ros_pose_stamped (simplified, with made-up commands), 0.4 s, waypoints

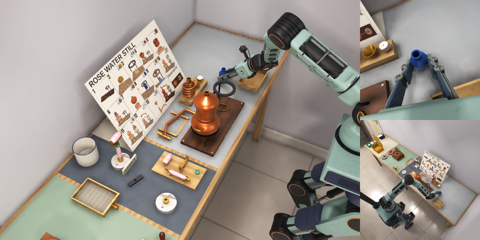R 635 -301 37, 72 -11 -69, -14 -99 0, 38. Base. Camera 178 962 1167, 33 -59 -74, -88 -48 -1
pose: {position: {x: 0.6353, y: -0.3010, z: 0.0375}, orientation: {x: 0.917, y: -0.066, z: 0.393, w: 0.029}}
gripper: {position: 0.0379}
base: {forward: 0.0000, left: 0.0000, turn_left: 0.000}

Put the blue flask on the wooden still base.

pose: {position: {x: 0.6033, y: -0.2792, z: 0.0682}, orientation: {x: 0.918, y: -0.038, z: 0.394, w: 0.017}}
gripper: {position: 0.0300}
